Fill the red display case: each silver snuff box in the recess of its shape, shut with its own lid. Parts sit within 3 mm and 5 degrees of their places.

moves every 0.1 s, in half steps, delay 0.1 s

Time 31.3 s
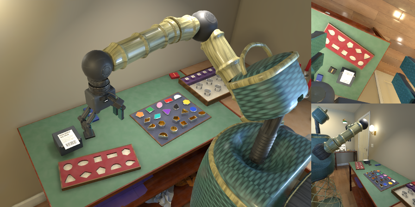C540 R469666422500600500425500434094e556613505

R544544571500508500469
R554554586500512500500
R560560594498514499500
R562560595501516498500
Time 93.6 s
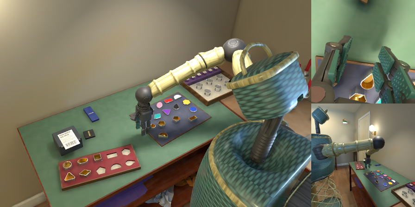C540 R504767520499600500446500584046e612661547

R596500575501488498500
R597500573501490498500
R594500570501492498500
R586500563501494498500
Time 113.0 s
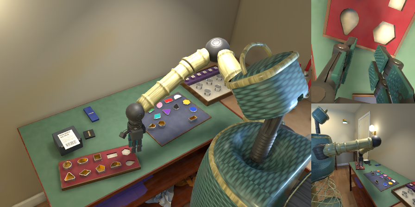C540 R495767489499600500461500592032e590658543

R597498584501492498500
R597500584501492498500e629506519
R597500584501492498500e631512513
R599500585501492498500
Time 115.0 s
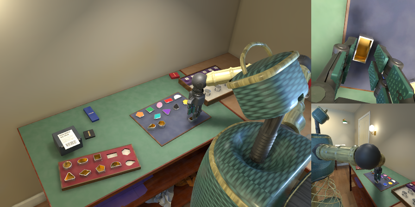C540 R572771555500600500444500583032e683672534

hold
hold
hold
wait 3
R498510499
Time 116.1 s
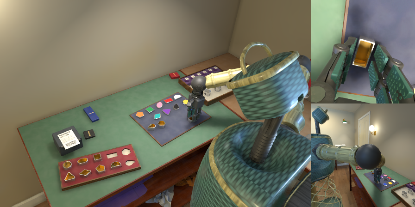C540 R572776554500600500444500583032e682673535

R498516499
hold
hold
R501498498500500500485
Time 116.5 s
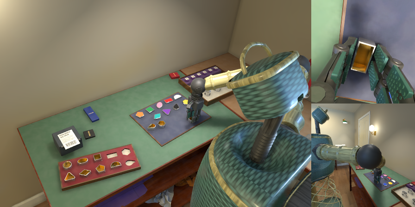C540 R572778554500600500444500583032e681673535

hold
hold
hold
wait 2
R500482500
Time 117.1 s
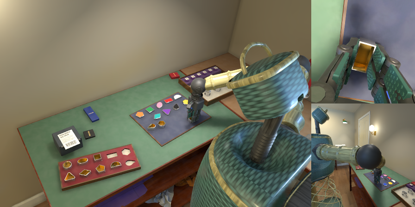C540 R572778554500600500444500583025e681673535

R495464496
R476448483
R452442468
R423452449501502498500
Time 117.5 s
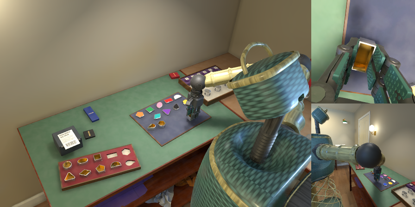C540 R569770552499600500444500583025e681671535

R406470436501506498500
R397486431500506500500e394468534
R396492428497506501500e387480531
R396496428497508501500
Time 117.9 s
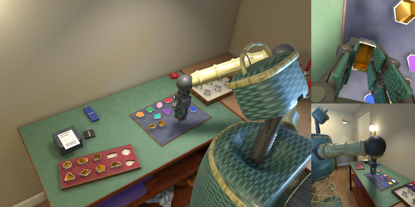C540 R545764536501600500448500585025e656662543

R394498430499508502500
R394500430499508502500
R394500430499508502500e378486509
R395500430499508502500e376492502
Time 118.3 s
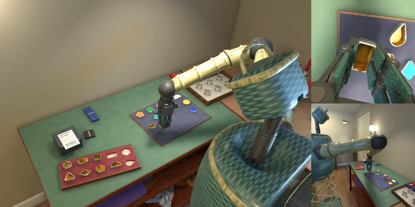C540 R522764521501600500453500588025e628657547

R395500430499508502500e375498497
R394500430499508502500e376498491
R394500430499508502500e376496483
R397500431500508500500e382502479
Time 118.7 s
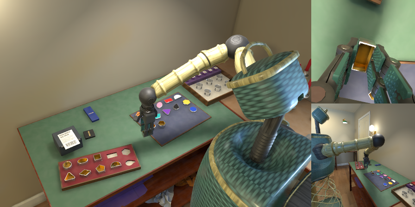C540 R499764506501600500459501591025e600656545

R399500434500508500500
R407504439499506502500
R416506444
R428508453501502503500
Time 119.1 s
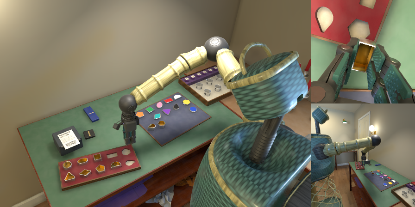C540 R478765492501600500463501593025e576657538

R438508459501504503500
R452510468
R464514476
R478516486
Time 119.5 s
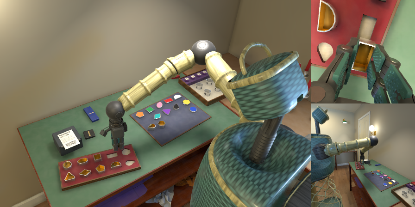C540 R467767484500600500464500593025e564659533

R488512491
R495506496
hold
hold
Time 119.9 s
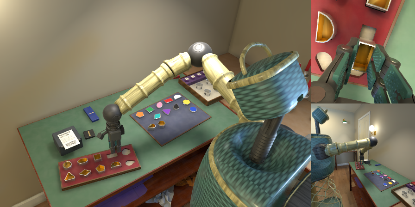C540 R465769484500600500464500593025e562660532

hold
hold
hold
R502500501
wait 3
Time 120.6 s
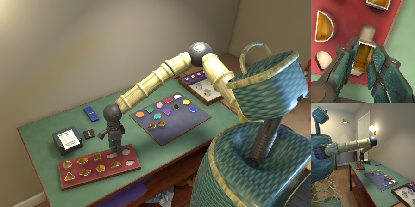C540 R465769484500600500464500593025e562660533

R493502495
R486504493
R482508491
R483510494
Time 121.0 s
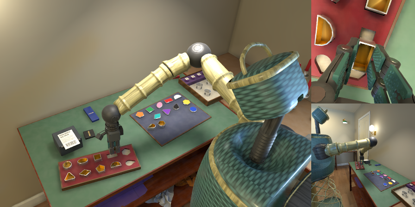C540 R463770483500600500464500593025e560661531

R488516493
R493522495
R496518499
R497510501
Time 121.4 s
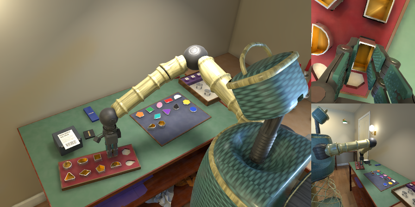C540 R461774482500600500464500593025e557664530

R500508500
R501510498
R501512498
R500510500
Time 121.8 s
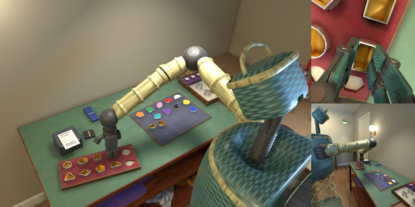C540 R461777482500600500464500593025e556665530

hold
hold
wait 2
R500502500500500500510
R500500500500500500507
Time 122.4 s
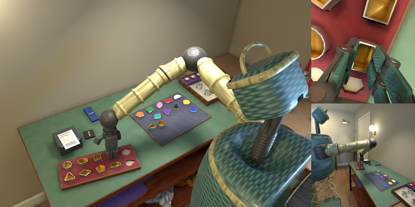C540 R461777482500600500464500593025e556665530

hold
hold
hold
hold
R501484498
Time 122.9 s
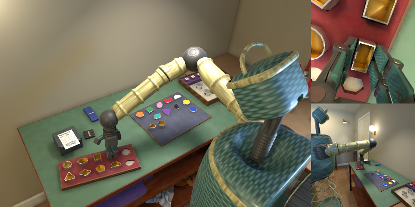C540 R461777482500600500464500593032e556665530

R505468504e513486505
R527460525500498500500e540482519
R553464549500496500517
R575474570500494500500
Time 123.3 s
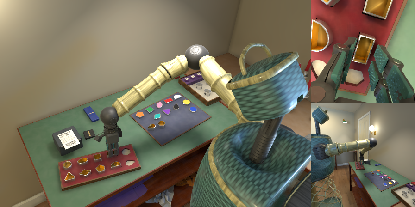C540 R465771485500600500463500593032e565661534

R587484578498492499500
R590492581498490499500
R592498582501488498500
R590498581501488498500
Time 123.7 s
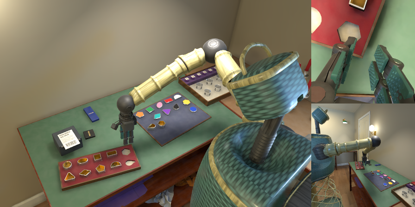C540 R484768503499600500457500590047e589659543

R589498583501488498500e610504525
R588500581501488498500e611508521
R587502578501488498500
R580502573501490498500
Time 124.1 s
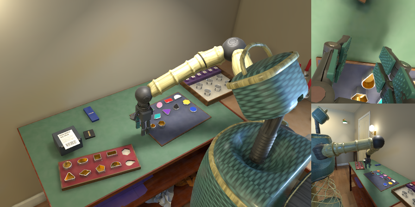C540 R504767521500600500449500586049e613660547

R570502566500492500500
R559502555
R551506546501496498500
R541508538
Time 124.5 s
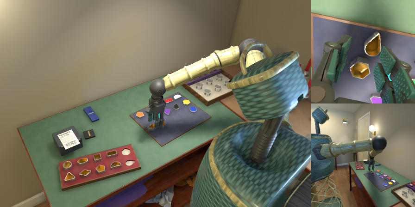C540 R519768535499600499444500583049e629661547

R532508529
R521510518
R511510510
R504506506
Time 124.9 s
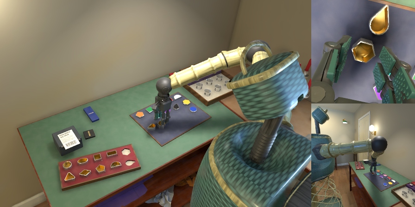C540 R525770540500600500443500582049e634662547

hold
hold
hold
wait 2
R499498497
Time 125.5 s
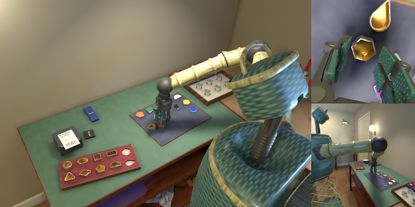C540 R526771541500600500444500583049e634662547

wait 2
R498500499
hold
R498502499
R500510500
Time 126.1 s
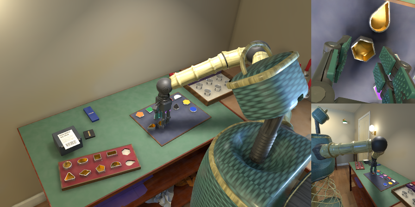C540 R525771541500600500444500583049e634662547

R500520500e497518503
R498526499e499518504
R500528500
R501522498
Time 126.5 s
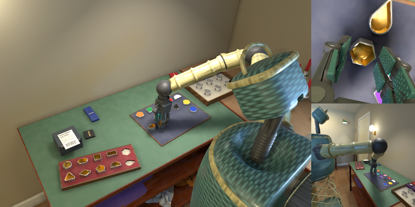C540 R525776541500600500444501583049e633666548

R499514497
hold
hold
R500500500500500500485
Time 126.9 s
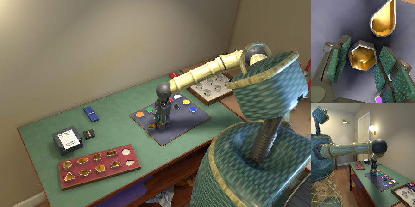C540 R525778541500600500444500583049e632666548

hold
hold
hold
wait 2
R501480498500500500504
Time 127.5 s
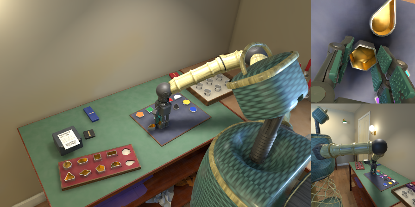C540 R525779541500600500444500583041e632667548

R496458494
R478442473500502500500
R457440448500506500500
R434456423500510500500
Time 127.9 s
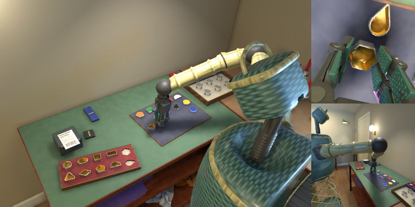C540 R522769537500600500445500583041e630661547

R420474403500512500500e410480497
R416488397500514500500e394488494
R417496400500516500500e389492490
R422500404500516500500
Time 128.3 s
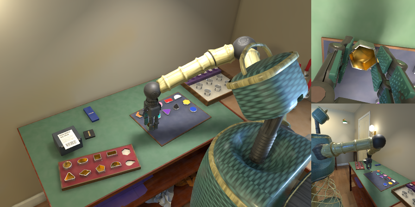C540 R505764516500600500453500588041e607657546

R429504413500514500500
R436508424499510502500
R447510436499508502500
R459512449
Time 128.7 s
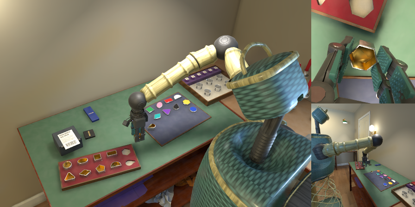C540 R490765498500600501462500593041e587656542

R469514461497502501500
R481516476
R490514488
R495508496
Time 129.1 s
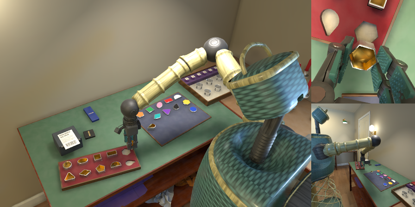C540 R484769491500600499464501593041e579658540

hold
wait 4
R502500501
hold
hold
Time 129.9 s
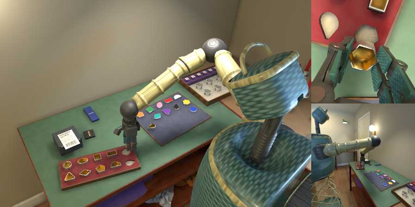C540 R483769491500600499464501593041e579659540

hold
R491502495
R484504492
R478508490
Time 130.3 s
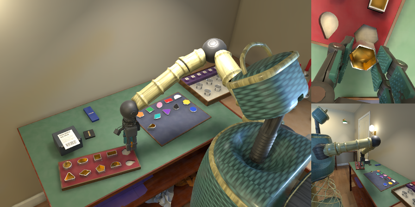C540 R483770490500600499464501593041e579659540

R478510490
R483516494502500501500
R491522497e486516497
R497518497e492516499
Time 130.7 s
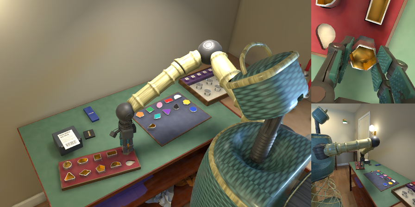C540 R478773489500600500464500593041e573661538

R500512500e497512501
R500508500
R500510500
R500510500
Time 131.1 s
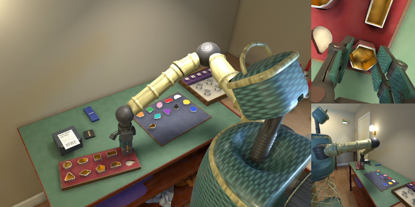C540 R478776488500600500464500593041e573663538

R500510500
hold
hold
R501500498500500500510
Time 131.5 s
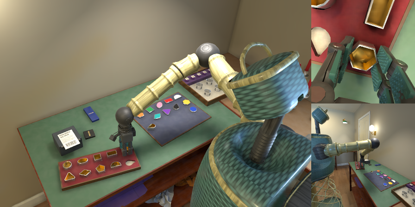C540 R478777489500600500464500593041e572664538

R501500498500500500508
hold
hold
hold
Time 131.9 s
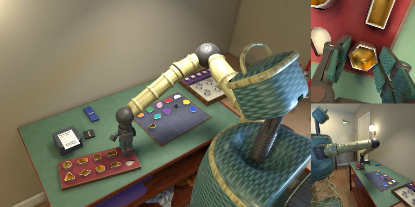C540 R478777488500600500464500593049e572664538

hold
R500482500
R502466505500502500500
R520458528500516500500
R539462552500532500500
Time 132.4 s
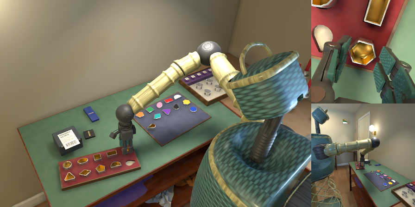C540 R480772491500600500469500595049e576660539

R548472566500548500500
R548486566499560497500
R543494562499566497500
R541498557500566500500e558500515
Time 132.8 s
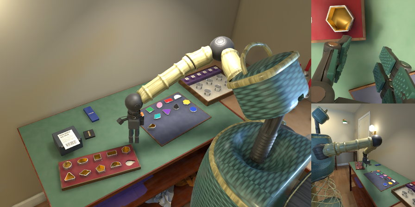C540 R490767505500600499511500599049e591657543

R541498557502566501500
R543500558501564498500
R543500558501564498500
R542500560501564498500
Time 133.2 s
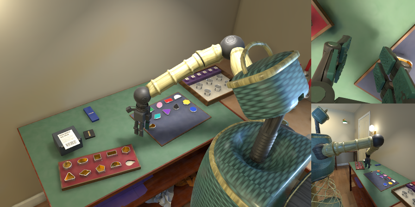C540 R500767518500600500558500582049e604656545

R542504560500558500500
R541506557500548500500
R535508549501534498500
R525508537503522499500
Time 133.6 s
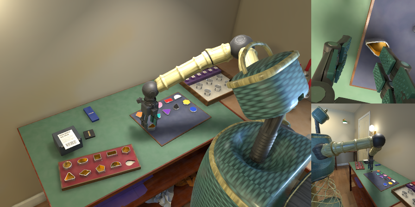C540 R509769531500600499583500555049e614656546

R517510523
R510510512500502500500
hold
R500502500
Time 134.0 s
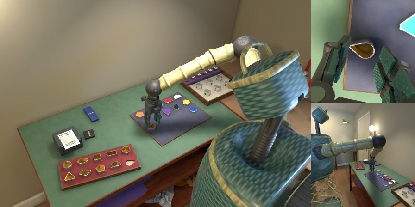C540 R512771535500600500586500551049e617657547

hold
hold
hold
hold
R498510499e499512502
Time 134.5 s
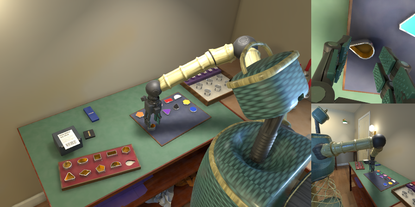C540 R512771534500600500586500551049e617657547

R498522499
R500528500
R500528500
R499522497
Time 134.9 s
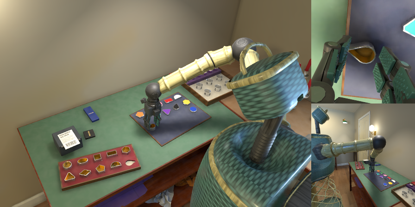C540 R511776535500600500586500551049e616661547

R499514497
hold
R500502500
R500500500500500500485
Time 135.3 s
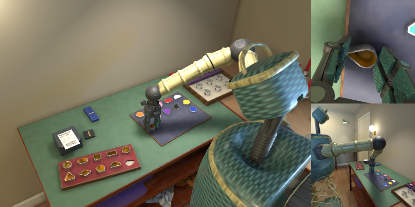C540 R511778534500600500586500551049e615661547

hold
hold
hold
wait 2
R498482499500500500504
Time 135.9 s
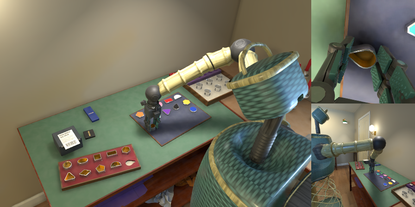C540 R511778534500600500586500551041e615661547

R497464497500498500500
R492448482500488500500
R485446465500474500500
R478458454500458500500
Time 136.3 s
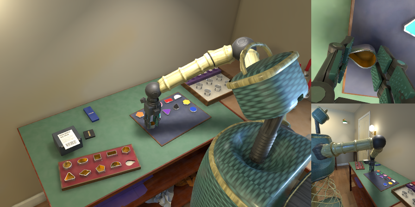C540 R510772533500600500584500555041e616658547

R477476453500442500500
R478488454500436500500
R480492456500436500500e473506499
R479494458500436500500
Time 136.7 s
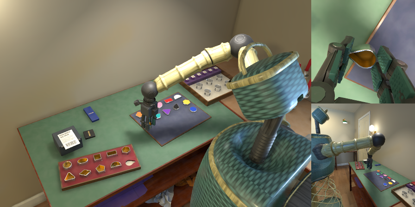C540 R505765522500600500550500586041e610655546

R480494461500434500500
R481496463500434500500
R483496464498436499500
R483498464498436499500
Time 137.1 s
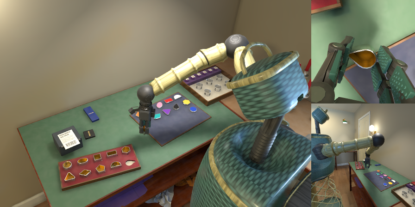C540 R501764513500600500502500600041e604655545

R483498466499436502500
R483500466499434502500
R484500467500434500500e477510498
R485500465500436500500
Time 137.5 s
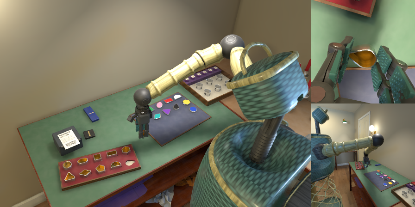C540 R497764506500600500454500589041e598656544

R483500464500436500500
R483500464500436500500
R481500463500436500500
R481500463499434502500
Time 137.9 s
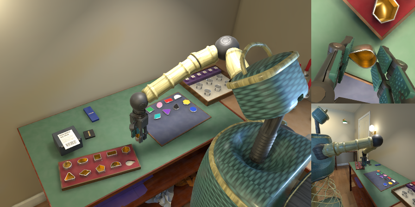C540 R493764498500600500417500556041e592657543

R482500462499434502500
R481502459500436500500e470512495
R480504456500436500500
R477506453500436500500
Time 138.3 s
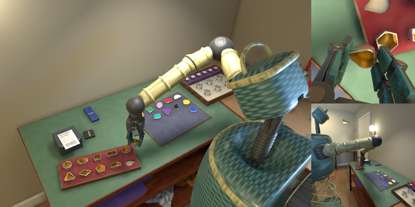C540 R489765489500600500400500509041e585659542

R475508451500438500500
R478512454500454500500
R482514462500470500500
R488514474
